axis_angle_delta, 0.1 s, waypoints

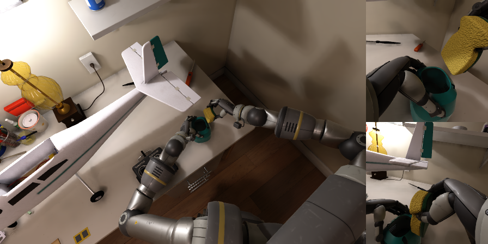R 632 243 180, -14 65 -75, 74 57 35, 29, tips 14 18 104, 18 60 105, 3 59 105, -10 56 102, -23 55 92. L 598 295 78, 37 -66 -66, -87 -49 0, 81, tips 13 15 101, 17 -89 104, 3 -92 104, -11 -87 102, -24 -85 87. Camera 235 238 974, 38 14 -91, 18 -98 -7

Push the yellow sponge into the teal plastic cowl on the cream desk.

right position: -1.5 0.9 0.7; rotation: 0.30 0.78 -0.55 10.9; gripper: 1.5; thumb: 0.0 1.1 -0.3; index: 0.0 -0.6 -0.2; middle: 0.0 -0.4 -0.1; ring: 0.0 -0.1 0.0; little: 0.0 0.1 0.0
left position: 0.0 0.0 -0.1; gripper: 7.8; thumb: -0.2 -0.7 0.2; index: 0.0 0.4 0.2; middle: 0.0 0.8 0.1; ring: 0.0 0.2 0.0; little: 0.0 0.0 0.0
